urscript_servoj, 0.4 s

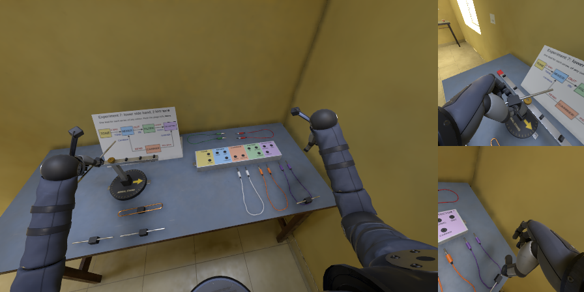R joints 22 35 4 100 2 -104 54, 517 -501 259, 1 0 -100, 42 -91 0, 25, tips 16 19 107, 16 74 107, 6 44 74, -10 41 66, -22 39 59. L joints 19 26 -3 107 2 -83 85, 608 363 268, 53 -26 -81, -39 -92 4, 7, tips 15 -31 124, 15 -62 126, 7 -45 63, -10 -42 56, -22 -42 51. Torso joints 881. Base. Head -12 45. Camera 129 -17 754, 69 -15 -71, -21 -98 0
servoj([0.3834, 0.6161, 0.0706, 1.7540, 0.0391, -1.8153, 0.9404]) # right
rq_move(189) # right
set_thumb([0.016, 0.019, 0.107]) # right
set_index([0.016, 0.074, 0.107]) # right
set_middle([0.006, 0.044, 0.074]) # right
set_ring([-0.010, 0.041, 0.066]) # right
set_little([-0.022, 0.039, 0.059]) # right
servoj([0.3379, 0.4525, -0.0535, 1.8684, 0.0412, -1.4551, 1.4840]) # left
rq_move(235) # left
set_thumb([0.015, -0.031, 0.124]) # left
set_index([0.015, -0.062, 0.126]) # left
set_middle([0.007, -0.045, 0.063]) # left
set_ring([-0.010, -0.042, 0.056]) # left
set_little([-0.022, -0.042, 0.051]) # left
set_torso([0.881])
set_base([0.000, 0.000, 0.0000])
set_head([-0.2083, 0.7930])

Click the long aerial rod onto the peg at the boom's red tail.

rq_move(188) # right
set_thumb([0.016, 0.019, 0.106]) # right
set_index([0.017, 0.075, 0.107]) # right
set_middle([0.007, 0.044, 0.074]) # right
set_little([-0.021, 0.039, 0.059]) # right
servoj([0.4715, 0.4541, -0.0285, 1.5621, -0.0906, -1.3794, 1.5859]) # left
rq_move(255) # left
set_thumb([0.017, -0.052, 0.117]) # left
set_index([0.019, -0.041, 0.117]) # left
set_middle([0.007, -0.045, 0.062]) # left
set_base([0.000, 0.000, -0.0004])
